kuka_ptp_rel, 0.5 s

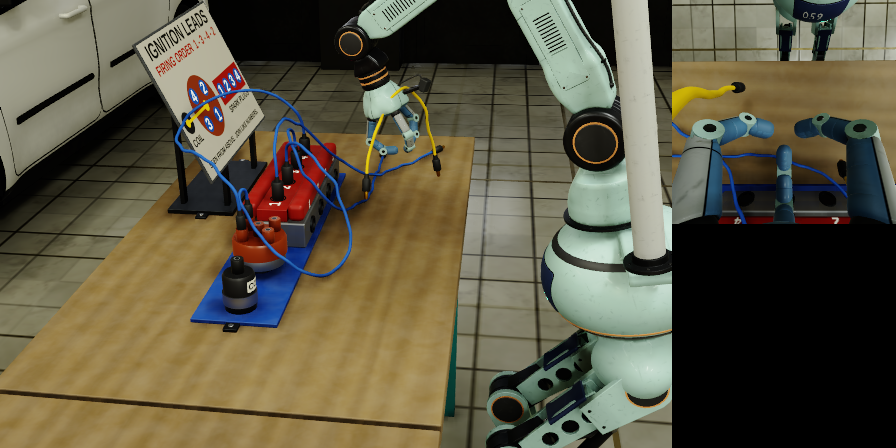R joints 13 13 105 -3 74 -71, 336 -101 130, -38 0 -92, 47 86 -20, 26, tips 0 -21 132, 18 11 133, -18 11 132. Torso joints 210. Base. Camera 155 1640 770, 17 -89 -42, -98 -17 -3

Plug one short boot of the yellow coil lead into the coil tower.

PTP_REL {A1 -14.24, A2 -2.34, A3 3.14, A4 3.00, A5 -0.85, A6 12.41}
GRIP(26.3)
